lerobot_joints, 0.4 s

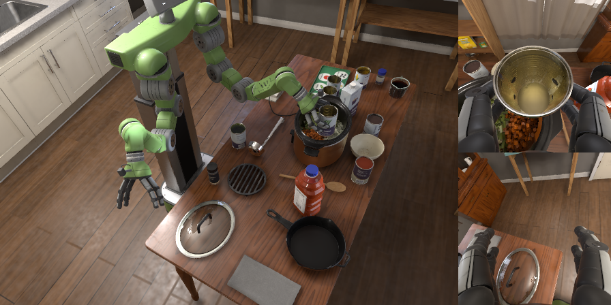R joints 69 -21 81 89 141 131 -124, 283 -624 304, 38 -61 -70, -92 -31 -24, 126, tips 18 -74 147, 18 74 147, -18 74 147, -18 -74 147. L joints -17 19 47 68 134 103 -110, 719 55 276, 77 0 -64, 0 -100 0, 59, tips 19 36 146, 18 -39 146, -18 -42 146, -18 39 146. Torso joints 620. Base. Camera 940 -1000 1296, -37 54 -75, 87 49 -8
{"right_j1.pos": 68.9, "right_j2.pos": -21.0, "right_j3.pos": 81.2, "right_j4.pos": 89.1, "right_j5.pos": 140.8, "right_j6.pos": 130.7, "right_j7.pos": -124.0, "right_grip.pos": 100, "right_thumb_x.pos": 18.4, "right_thumb_y.pos": -73.9, "right_thumb_z.pos": 146.6, "right_index_x.pos": 18.4, "right_index_y.pos": 73.7, "right_index_z.pos": 146.7, "right_middle_x.pos": -18.4, "right_middle_y.pos": 73.7, "right_middle_z.pos": 146.7, "right_ring_x.pos": -18.4, "right_ring_y.pos": -73.7, "right_ring_z.pos": 146.7, "left_j1.pos": -17.5, "left_j2.pos": 18.6, "left_j3.pos": 47.4, "left_j4.pos": 68.4, "left_j5.pos": 134.3, "left_j6.pos": 103.3, "left_j7.pos": -109.8, "left_grip.pos": 47, "left_thumb_x.pos": 18.8, "left_thumb_y.pos": 36.0, "left_thumb_z.pos": 146.0, "left_index_x.pos": 18.4, "left_index_y.pos": -39.0, "left_index_z.pos": 146.3, "left_middle_x.pos": -18.4, "left_middle_y.pos": -41.9, "left_middle_z.pos": 146.4, "left_ring_x.pos": -18.4, "left_ring_y.pos": 39.2, "left_ring_z.pos": 146.1, "t1.pos": 620.4, "forward.pos": 0.0, "left.pos": 0.0, "turn_left.pos": 0.0}

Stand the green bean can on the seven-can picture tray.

{"right_j1.pos": 69.0, "right_j2.pos": -20.9, "right_j3.pos": 81.1, "right_j4.pos": 89.1, "right_j5.pos": 140.9, "right_j6.pos": 130.6, "right_j7.pos": -123.9, "right_grip.pos": 100, "right_thumb_x.pos": 18.4, "right_thumb_y.pos": -73.8, "right_thumb_z.pos": 146.7, "right_index_x.pos": 18.4, "right_index_y.pos": 73.6, "right_index_z.pos": 146.7, "right_middle_x.pos": -18.4, "right_middle_y.pos": 73.6, "right_middle_z.pos": 146.7, "right_ring_x.pos": -18.4, "right_ring_y.pos": -73.6, "right_ring_z.pos": 146.7, "left_j1.pos": -17.6, "left_j2.pos": 18.6, "left_j3.pos": 47.4, "left_j4.pos": 68.4, "left_j5.pos": 134.3, "left_j6.pos": 103.4, "left_j7.pos": -109.8, "left_grip.pos": 35, "left_thumb_x.pos": 18.6, "left_thumb_y.pos": 19.1, "left_thumb_z.pos": 142.3, "left_index_x.pos": 18.4, "left_index_y.pos": -12.0, "left_index_z.pos": 140.3, "left_middle_x.pos": -18.4, "left_middle_y.pos": -14.8, "left_middle_z.pos": 141.4, "left_ring_x.pos": -18.4, "left_ring_y.pos": 13.9, "left_ring_z.pos": 141.1, "t1.pos": 620.4, "forward.pos": -36.0, "left.pos": 92.3, "turn_left.pos": 0.0}
